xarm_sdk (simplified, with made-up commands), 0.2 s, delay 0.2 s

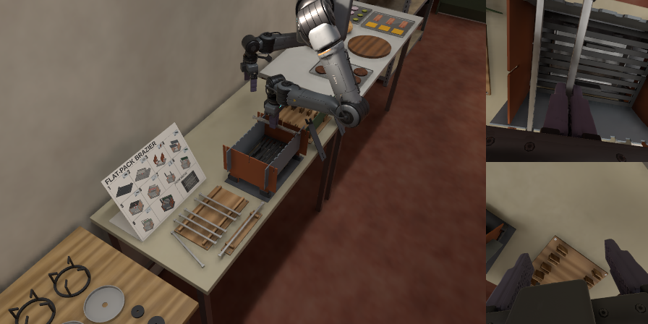R 275 -161 233, 0 0 -100, 34 -94 0, 94. L 156 137 221, 0 1 -100, 49 87 1, 7. Base. Camera 195 1592 1389, 5 -72 -69, -100 -6 0
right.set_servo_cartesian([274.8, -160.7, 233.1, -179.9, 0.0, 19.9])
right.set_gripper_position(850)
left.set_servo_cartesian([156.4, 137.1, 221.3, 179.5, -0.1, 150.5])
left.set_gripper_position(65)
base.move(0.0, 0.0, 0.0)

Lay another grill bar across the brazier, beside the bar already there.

left.set_servo_cartesian([147.2, 124.6, 214.3, 180.0, 0.0, 150.5])
left.set_gripper_position(1)
base.move(0.0, -0.1, 0.0)
